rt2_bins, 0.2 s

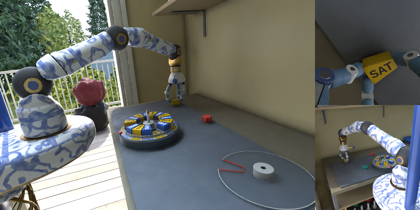R 690 -19 46, 0 0 -100, -18 98 0, 33, tips 0 -13 146, 41 23 146, -11 6 146. Base. Camera 15 -735 318, 57 77 -29, 78 -62 -10

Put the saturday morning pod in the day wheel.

0 112 116 137 128 128 111 222 128 128 128 128 128 128 128 128 128 128 128 128
